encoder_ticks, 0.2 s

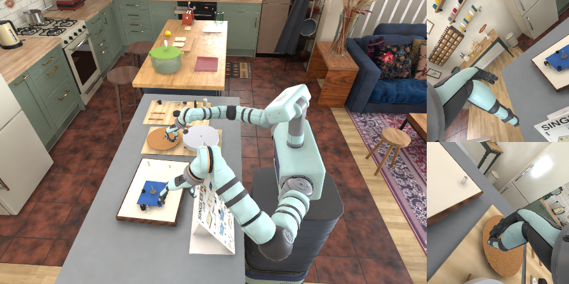R joints 63 51 -34 86 74 -94 66, 647 -263 96, 0 -1 -100, 100 -4 0, 7, tips 13 28 104, 19 44 105, 6 51 106. L joints 114 89 -62 99 129 -118 87, 496 332 391, 0 0 -100, -98 -20 0, 81, tips 13 10 103, 18 -89 104, 3 -90 105. Torso joints 211. Base. Camera 365 821 1089, 3 -74 -68, -100 -5 1
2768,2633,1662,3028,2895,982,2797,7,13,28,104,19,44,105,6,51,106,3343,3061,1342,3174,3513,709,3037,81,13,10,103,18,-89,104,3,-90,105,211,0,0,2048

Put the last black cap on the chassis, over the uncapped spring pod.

2800,2574,1645,3004,2904,1006,2723,0,13,31,104,19,44,105,5,47,105,3343,3061,1342,3174,3513,709,3037,81,13,10,103,18,-89,104,3,-90,105,211,0,0,2048
